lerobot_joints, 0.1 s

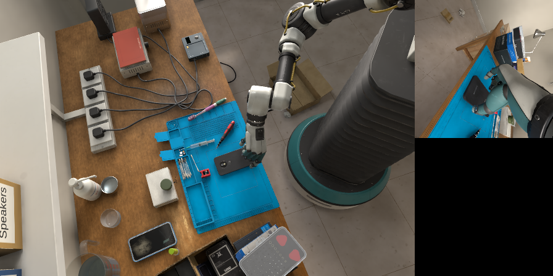R joints -13 44 109 45 -43 -45, 427 -401 35, 35 -31 -88, 68 73 1, 52, tips 15 1 124, 15 93 125, 7 43 74, -10 41 65, -22 39 59. Torso joints 348. Camera 760 -298 991, -31 -25 -92, -46 88 -8
{"j1.pos": -13.3, "j2.pos": 43.6, "j3.pos": 108.7, "j4.pos": 44.6, "j5.pos": -42.9, "j6.pos": -45.1, "grip.pos": 54, "thumb_x.pos": 14.9, "thumb_y.pos": 0.8, "thumb_z.pos": 124.4, "index_x.pos": 14.8, "index_y.pos": 92.7, "index_z.pos": 125.2, "middle_x.pos": 6.6, "middle_y.pos": 43.5, "middle_z.pos": 74.2, "ring_x.pos": -9.7, "ring_y.pos": 41.5, "ring_z.pos": 64.8, "little_x.pos": -21.5, "little_y.pos": 39.1, "little_z.pos": 59.5, "t1.pos": 347.6}

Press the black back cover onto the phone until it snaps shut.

{"j1.pos": -11.8, "j2.pos": 43.5, "j3.pos": 107.1, "j4.pos": 45.9, "j5.pos": -43.3, "j6.pos": -46.6, "grip.pos": 36, "thumb_x.pos": 14.9, "thumb_y.pos": 13.2, "thumb_z.pos": 124.4, "index_x.pos": 14.8, "index_y.pos": 79.0, "index_z.pos": 125.2, "middle_x.pos": 6.6, "middle_y.pos": 43.5, "middle_z.pos": 74.3, "ring_x.pos": -9.8, "ring_y.pos": 41.1, "ring_z.pos": 65.8, "little_x.pos": -20.9, "little_y.pos": 39.2, "little_z.pos": 59.0, "t1.pos": 347.6}
